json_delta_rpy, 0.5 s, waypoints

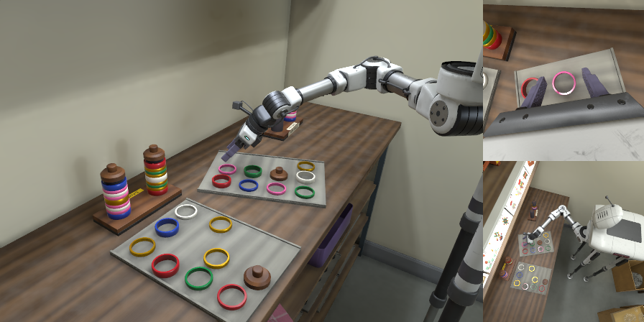R 828 104 74, 59 24 -77, 38 -92 0, 69. Base. Camera 241 943 588, 48 -74 -47, -83 -55 3

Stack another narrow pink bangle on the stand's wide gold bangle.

{"arm": {"position": {"x": -1.1, "y": 7.2, "z": -9.0}}, "base": {"forward": -0.1, "left": 0.1, "turn_left": 0.0}}
